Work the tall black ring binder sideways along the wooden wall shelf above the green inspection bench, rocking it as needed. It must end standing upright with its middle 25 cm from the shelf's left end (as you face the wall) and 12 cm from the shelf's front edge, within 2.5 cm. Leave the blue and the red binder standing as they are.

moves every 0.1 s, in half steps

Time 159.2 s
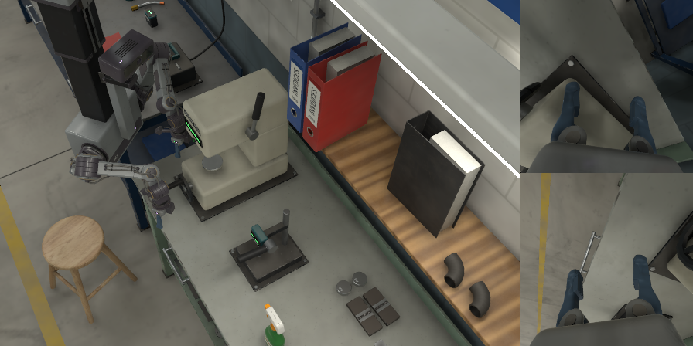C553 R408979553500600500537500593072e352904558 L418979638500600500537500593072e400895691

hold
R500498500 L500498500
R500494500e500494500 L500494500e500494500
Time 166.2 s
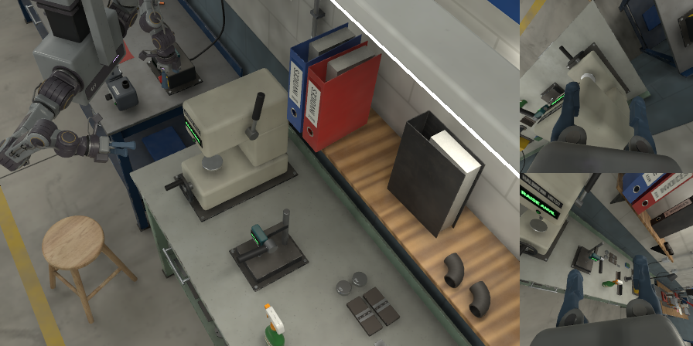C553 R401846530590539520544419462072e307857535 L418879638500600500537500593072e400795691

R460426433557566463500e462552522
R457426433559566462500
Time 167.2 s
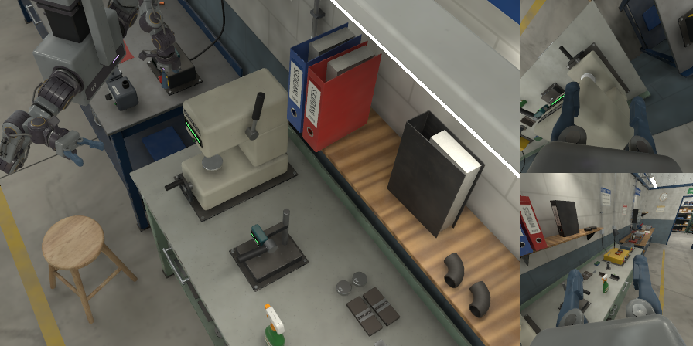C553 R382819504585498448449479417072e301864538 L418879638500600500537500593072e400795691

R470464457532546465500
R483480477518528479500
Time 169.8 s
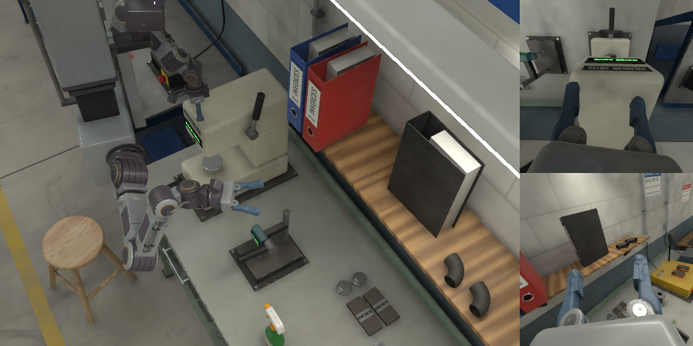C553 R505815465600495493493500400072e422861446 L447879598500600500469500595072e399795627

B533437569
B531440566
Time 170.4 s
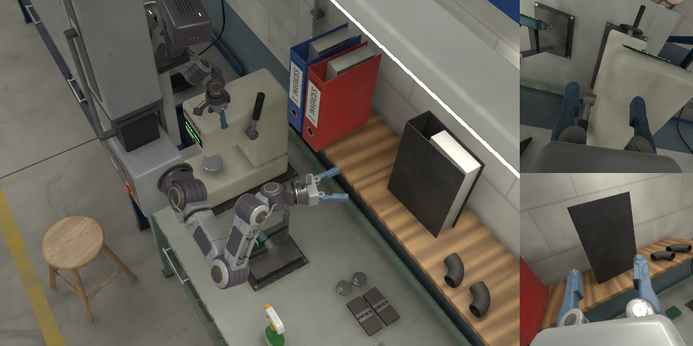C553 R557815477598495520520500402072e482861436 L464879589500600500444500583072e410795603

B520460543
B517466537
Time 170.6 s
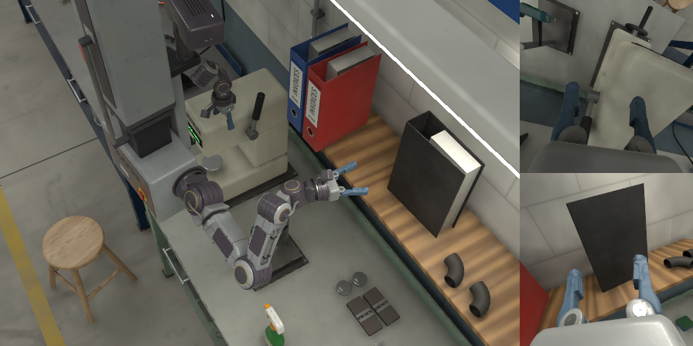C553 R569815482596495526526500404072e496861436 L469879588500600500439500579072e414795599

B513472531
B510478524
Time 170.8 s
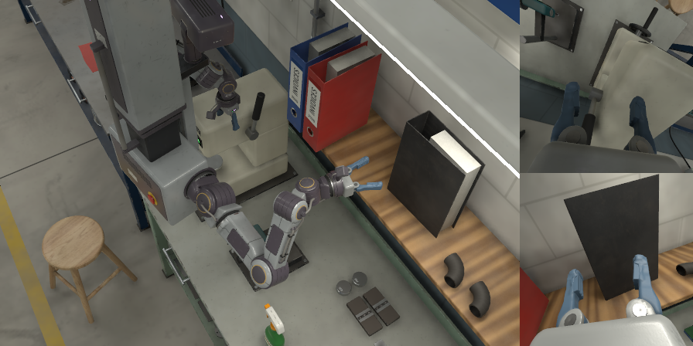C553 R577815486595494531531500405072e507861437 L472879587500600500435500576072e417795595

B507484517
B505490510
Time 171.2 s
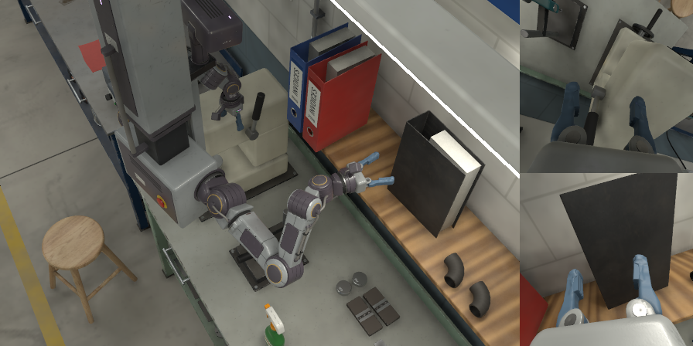C553 R583815489594494534534500406072e515861438 L475879586500600500433500574072e420795593

hold
hold
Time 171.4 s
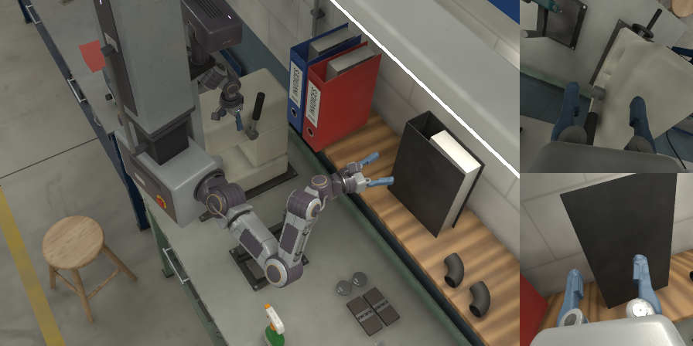C553 R582815489594495534534500406072e514861438 L475879586500600500433500574072e419795593

hold
E496503
E476519
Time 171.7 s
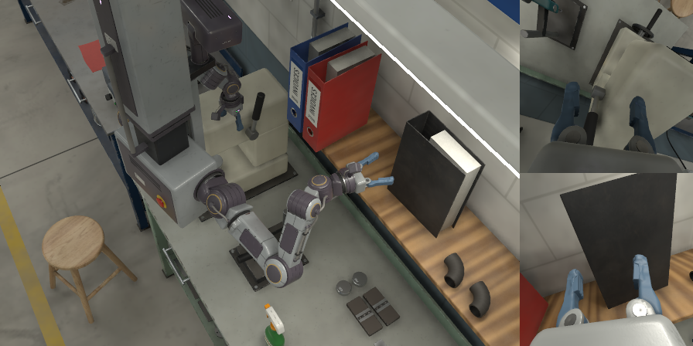C553 R582815489594495534534500406072e514861438 L475879586500600500433500574072e419795593

E445544
E411571
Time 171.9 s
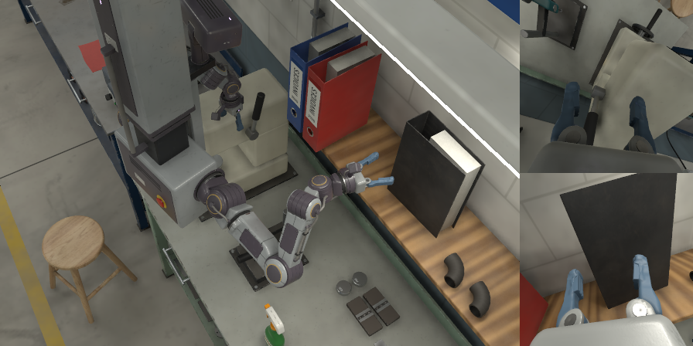C553 R582815489594495534534500406072e514861438 L475879586500600500433500574072e419795593

E389588
E385591
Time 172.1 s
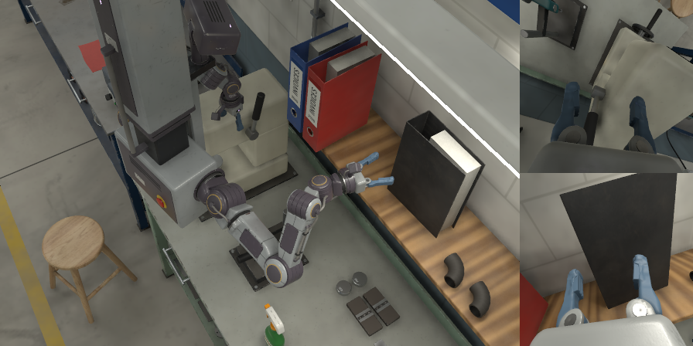C553 R583815489594495534534500406072e514861438 L475879586500600500433500574072e419795593

E402577
E435551
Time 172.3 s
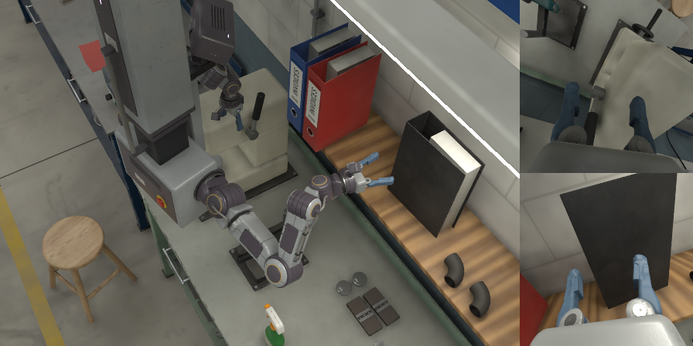C553 R583815489594495534534500406072e514861438 L475879586500600500433500574072e419795593

hold
hold
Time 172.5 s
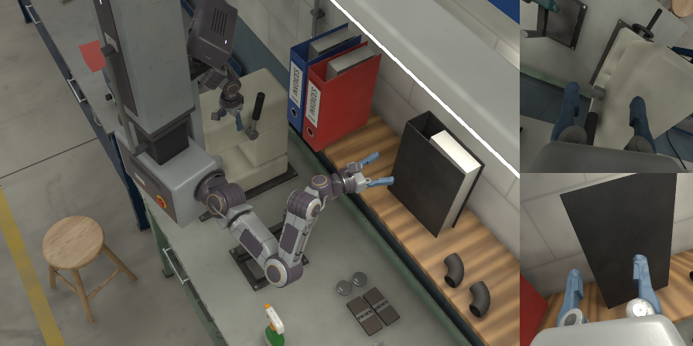C553 R583815489594495534534500406072e514861438 L475879586500600500433500574072e419795593

hold
hold
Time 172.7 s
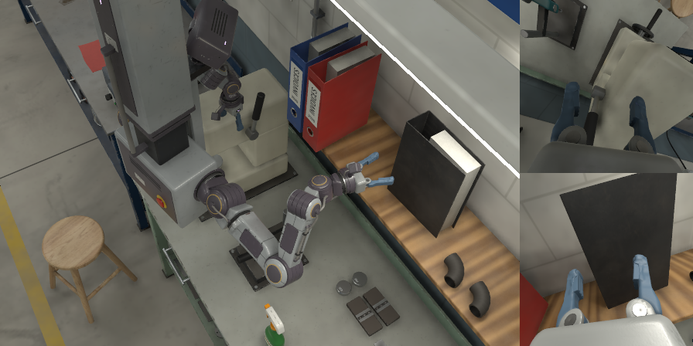C553 R583815489594495534534500406072e514861438 L475879586500600500433500574072e419795593

hold
hold
R518492518500514500500
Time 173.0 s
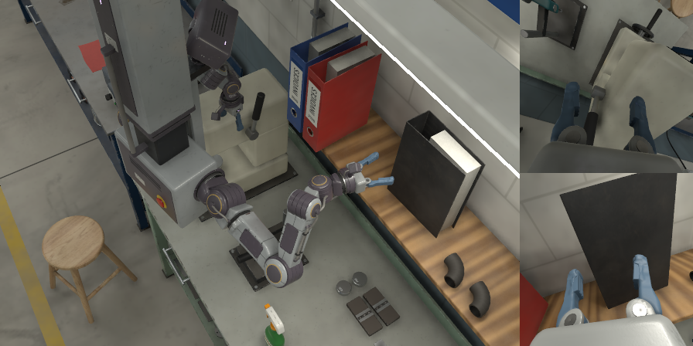C553 R583815489594495534534500406072e514861438 L475879586500600500433500574072e419795593

R536484536500526500500
R554478550500536500500
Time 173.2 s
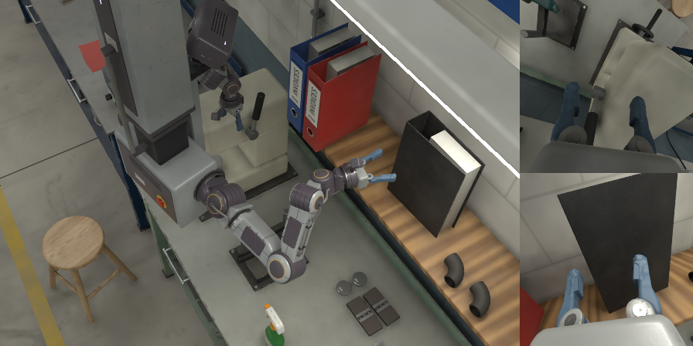C553 R586813492596495527527500404072e516857439 L475879586500600500433500574072e419795593

R560476554500540500500
R565480545500538500500
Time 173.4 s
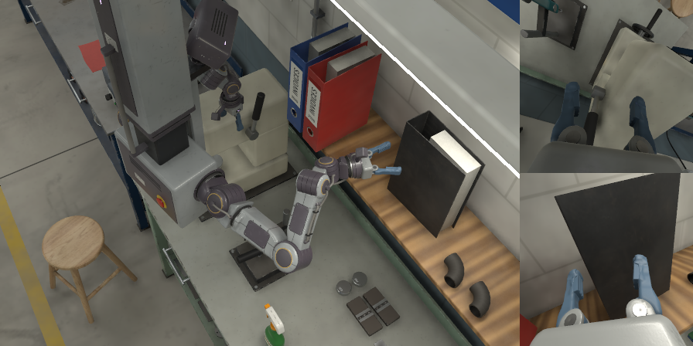C553 R591812496598495517517500401072e520850442 L475879586500600500433500574072e419795593

R566484533500534498500
R545490503
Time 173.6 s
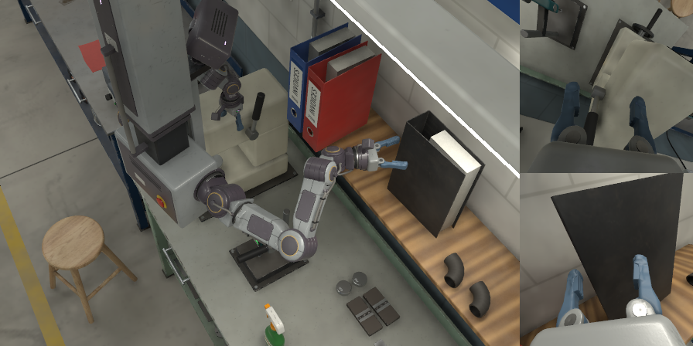C553 R596810498600495508508500400072e523843447 L475879586500600500433500574072e419795593

R517496474500510500500
R491500451500500500500
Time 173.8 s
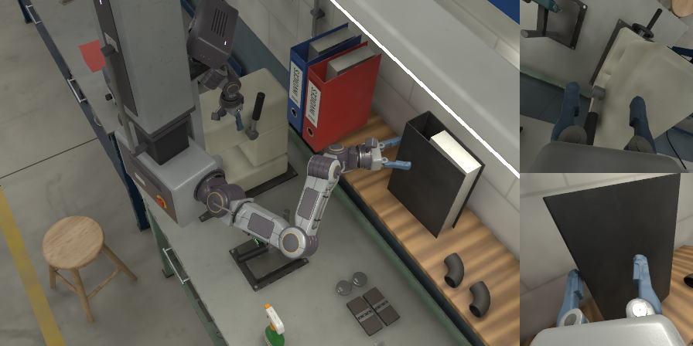C553 R597810497600495506506500400072e524842448 L475879586500600500433500574072e419795593

R477500440500494500500
R475500434500494500500
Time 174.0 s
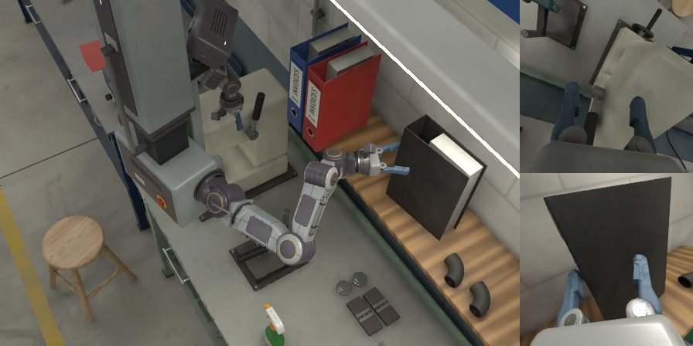C553 R595810492600495508508500400072e522845445 L475879586500600500433500574072e419795593

R475500432500492500500
R476500430500494500500
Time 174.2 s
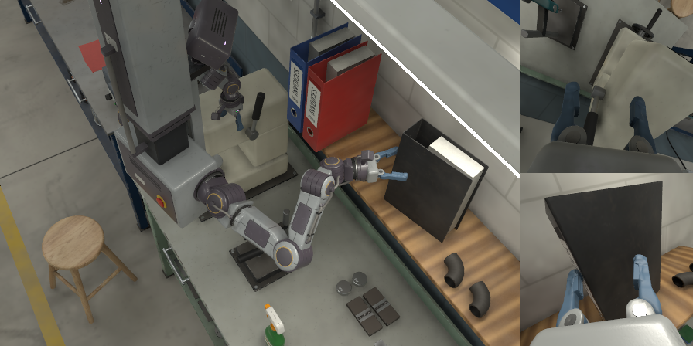C553 R593810487599495510510500401072e520849443 L475879586500600500433500574072e419795593

R480500428500494500500
R482500428500494500500
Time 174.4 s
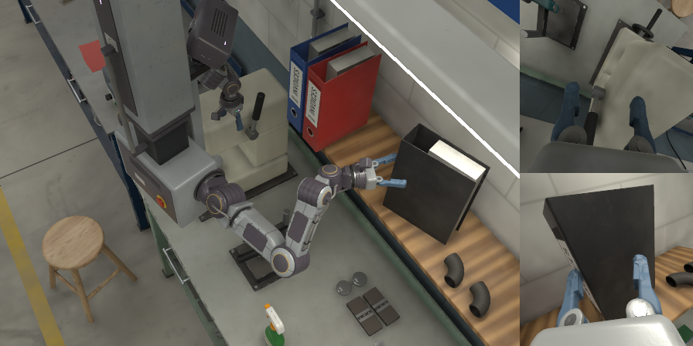C553 R591810482599495512512500401072e518853441 L475879586500600500433500574072e419795593

R486500427500494500500
R488500429500494500500
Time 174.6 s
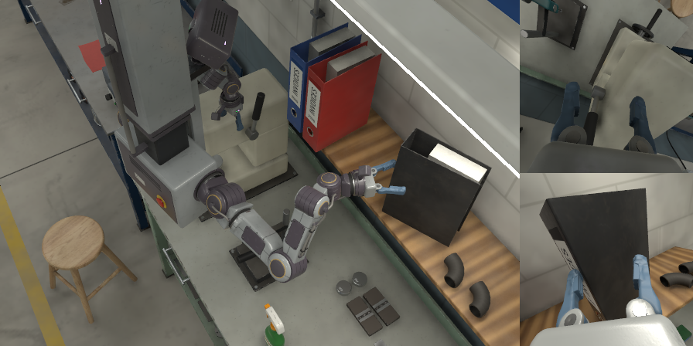C553 R590810476599495514514500401072e517856439 L475879586500600500433500574072e419795593

R488500431500494500494e478530484
R472504425e472530481
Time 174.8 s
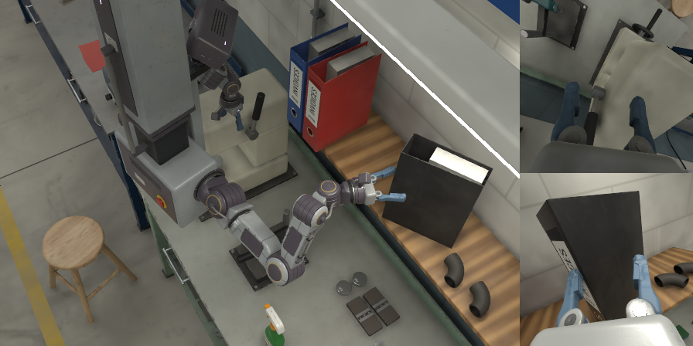C553 R589810471599495516516500401070e515859438 L475879586500600500433500574072e419795593

R459512418500500502486e463528476
R477530414499506510500e468522479
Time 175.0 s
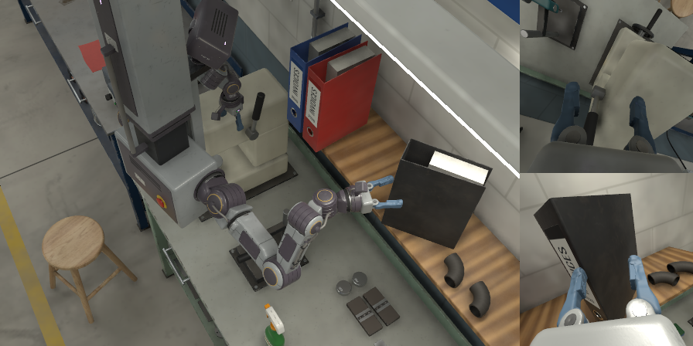C553 R585811465598495517517500401058e513861436 L475879586500600500433500574072e419795593

R511548416498510518492
R551562430496510523500
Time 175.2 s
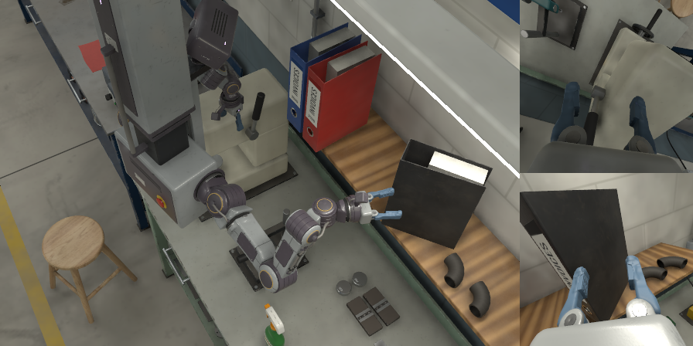C553 R586815458599501514514501401052e510862435 L475879586500600500433500574072e419795593

R574570444496510523492
R587576452496510523500
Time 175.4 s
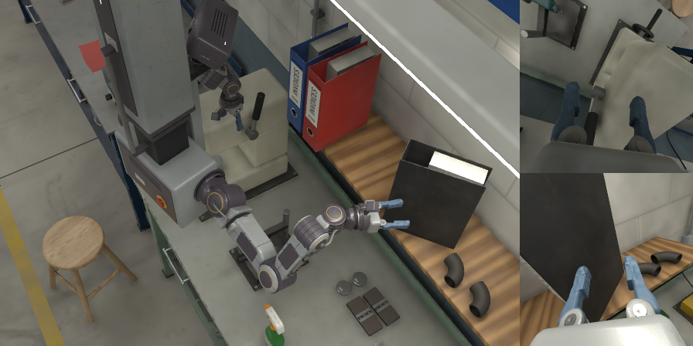C553 R593820454599507512512500401046e510863435 L475879586500600500433500574072e419795593

R594578456496510521493
R596578457498510518500
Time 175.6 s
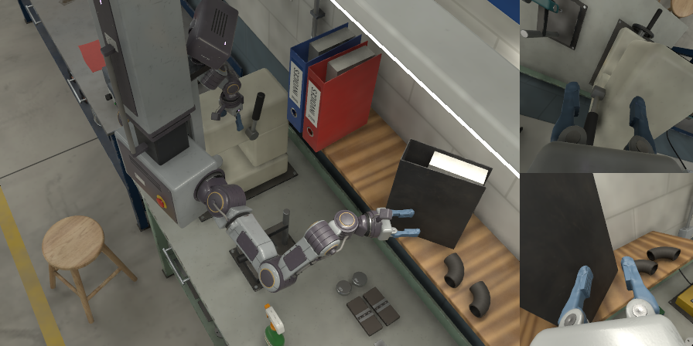C553 R600826450599513510510500400041e510862435 L475879586500600500433500574072e419795593

R596576459498510518495
R598572461498510516500
